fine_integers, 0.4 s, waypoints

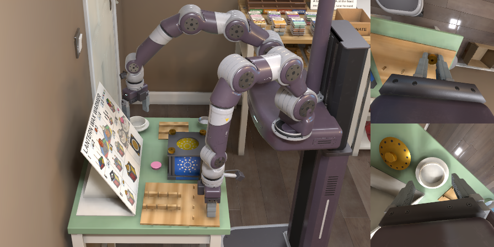R 565 -213 70, 0 0 -100, -74 -67 0, 92. L 334 312 24, -1 0 -100, 9 100 0, 24. Base. Camera 552 1551 1213, -9 -82 -56, -100 9 1
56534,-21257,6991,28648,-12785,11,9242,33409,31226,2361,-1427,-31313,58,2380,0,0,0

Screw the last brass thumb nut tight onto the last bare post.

56520,-21312,6978,28655,-12788,6,9242,33268,29732,5361,245,-31343,64,1496,6,-17,11
